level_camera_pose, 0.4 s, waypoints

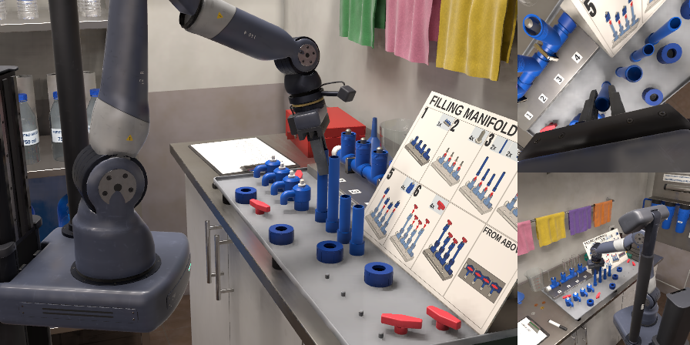R 126 421 1313, 25 97 -5, -21 0 -98, 21. Base. Camera 580, 0 31 95, 100 1 0
R531605578525597495479500402021 B500500500

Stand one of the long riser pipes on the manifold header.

R532603579525597495479500402000
